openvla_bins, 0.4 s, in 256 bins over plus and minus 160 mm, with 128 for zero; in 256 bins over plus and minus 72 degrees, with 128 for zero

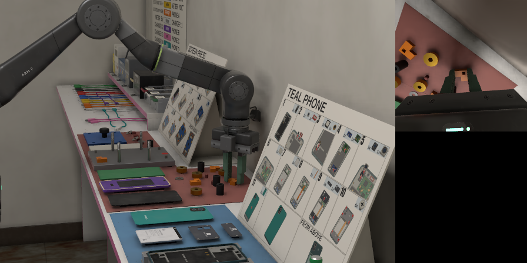R 90 114 1621, -2 97 24, 82 15 -55, 25. Base. Camera 498, 1 -97 -23

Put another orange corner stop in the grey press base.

105 105 137 128 139 131 0 128 128 128
